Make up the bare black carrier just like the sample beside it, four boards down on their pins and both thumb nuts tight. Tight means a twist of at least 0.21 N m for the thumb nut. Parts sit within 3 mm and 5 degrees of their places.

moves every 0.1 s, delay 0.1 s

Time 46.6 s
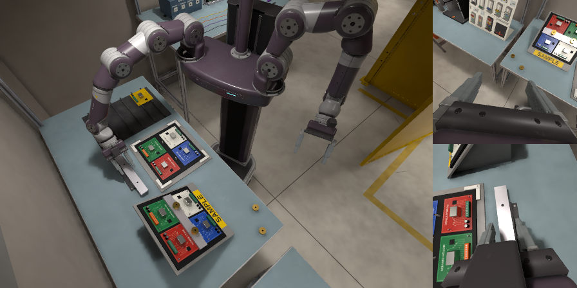C556 R404735371541578452425499434046e413636426 L588686360469568434411505546094e593580406

R502511498
R501506501
hold
hold
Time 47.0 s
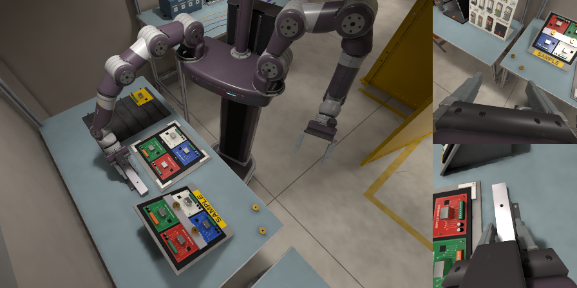C556 R405740369541577452425499434046e414641425 L588686360469568434411505546094e593580407

hold
hold
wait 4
R501499501500500501480
hold
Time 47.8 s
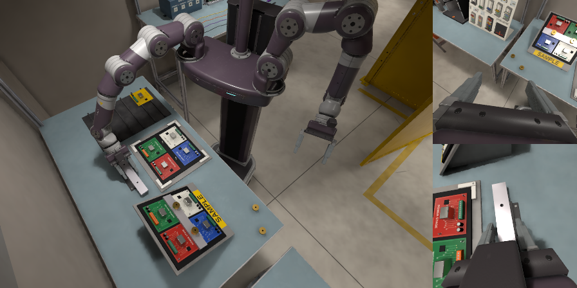C556 R405740370541578452425499434046e414641425 L588686360469568434411505546094e593580406

hold
hold
R501494502
R503485504
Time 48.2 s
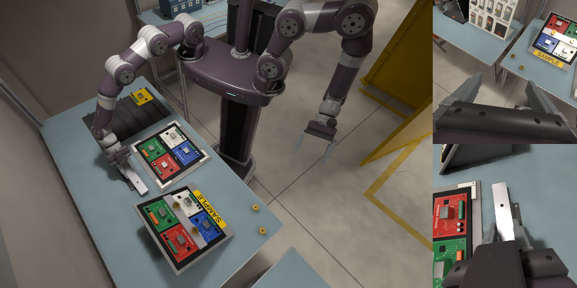C556 R406740370541578452425499434035e414641425 L588686360469568434411505546094e593580406

R511477509
R523473519
R533474527500501499500
R540480533
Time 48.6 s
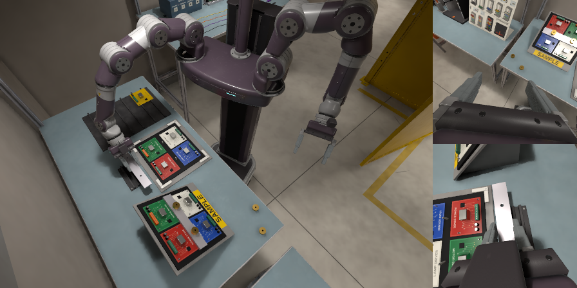C556 R412731375539578451424498435035e415628426 L588686360469568434411505546094e593580407

R544488536
R545496537500500499500
R542504535
R536512530501500499500
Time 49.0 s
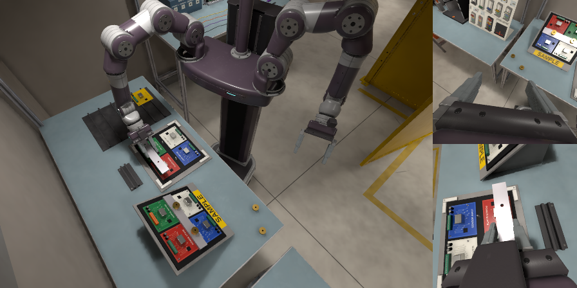C556 R431727390539578450423498436035e419615429 L588686360469568434411505546094e593580406

R526516522
R515516513500500500500
R506512505
R501507502
